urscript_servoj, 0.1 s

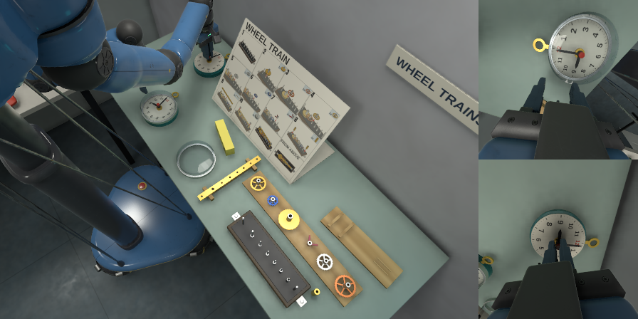R joints -31 37 56 0 -93 -59, 567 71 59, 0 0 -100, 100 -1 0, 10. L joints -29 -14 128 0 -114 -50, 302 89 82, 0 0 -100, -98 -18 0, 50. Torso joints 758. Base. Camera -6 -697 955, 32 34 -88, 71 -70 -1
servoj([-0.5333, 0.6411, 0.9798, -0.0052, -1.6215, -1.0306]) # right
rq_move(228) # right
servoj([-0.5128, -0.2387, 2.2264, 0.0062, -1.9871, -0.8755]) # left
rq_move(120) # left
set_torso([0.758])
set_base([0.000, 0.000, 0.0000])

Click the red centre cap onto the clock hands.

servoj([-0.5339, 0.6405, 0.9732, -0.0041, -1.6129, -1.0302]) # right
rq_move(255) # right
servoj([-0.5112, -0.2385, 2.2257, 0.0066, -1.9867, -0.8769]) # left
set_base([0.000, 0.000, 0.0001])
